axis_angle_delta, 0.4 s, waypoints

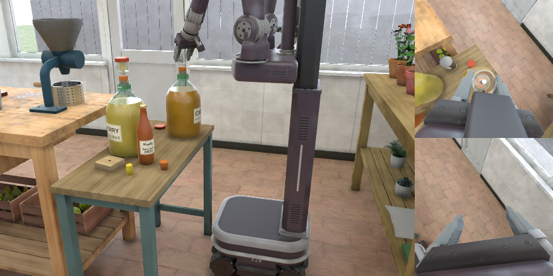R 15 -577 304, 45 -60 -66, -43 -80 42, 94. L 392 -8 355, 42 -45 -79, -71 -70 2, 48. Base. Camera -125 1517 563, 24 -91 -34, -97 -25 0

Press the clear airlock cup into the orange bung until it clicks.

right position: 0.0 0.0 0.0; rotation: -0.89 -0.10 0.45 0.1
left position: 0.1 0.0 0.4; rotation: 0.90 -0.42 -0.07 0.6; gripper: 6.1
base: 0.0 0.0 0.0
